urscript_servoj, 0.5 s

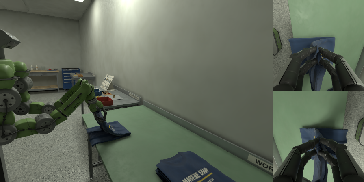R joints -14 -10 85 54 124 134 -39, 571 -102 999, 41 0 -91, -91 0 -41, 0, tips 18 -5 147, 18 11 147, -18 4 146, -18 -12 147. L joints -12 -3 72 65 118 143 -47, 578 113 999, 40 0 -92, 92 0 40, 0, tips 18 4 148, 18 -12 147, -18 -9 147, -18 7 148. Torso joints 652. Base. Camera 299 -1071 1435, 48 85 -22, 87 -49 3
servoj([-0.2410, -0.1711, 1.4790, 0.9467, 2.1701, 2.3437, -0.6728]) # right
rq_move(255) # right
set_thumb([0.018, -0.005, 0.147]) # right
set_index([0.018, 0.011, 0.147]) # right
set_middle([-0.018, 0.004, 0.146]) # right
set_ring([-0.018, -0.012, 0.147]) # right
servoj([-0.2083, -0.0467, 1.2488, 1.1334, 2.0668, 2.5035, -0.8290]) # left
rq_move(255) # left
set_thumb([0.018, 0.004, 0.148]) # left
set_index([0.018, -0.012, 0.147]) # left
set_middle([-0.018, -0.009, 0.147]) # left
set_ring([-0.018, 0.007, 0.148]) # left
set_torso([0.652])
set_base([0.000, 0.000, 0.0000])

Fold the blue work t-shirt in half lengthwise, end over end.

servoj([-0.2427, -0.1826, 1.4884, 0.9538, 2.1654, 2.3487, -0.6757]) # right
set_thumb([0.018, 0.030, 0.120]) # right
set_index([0.018, -0.037, 0.108]) # right
set_middle([-0.018, -0.041, 0.107]) # right
set_ring([-0.018, 0.037, 0.108]) # right
servoj([-0.2092, -0.0572, 1.2594, 1.1386, 2.0617, 2.5095, -0.8334]) # left
set_thumb([0.018, -0.033, 0.119]) # left
set_index([0.018, 0.038, 0.107]) # left
set_middle([-0.018, 0.037, 0.108]) # left
set_ring([-0.018, -0.042, 0.105]) # left
set_base([-0.002, 0.000, -0.0001])
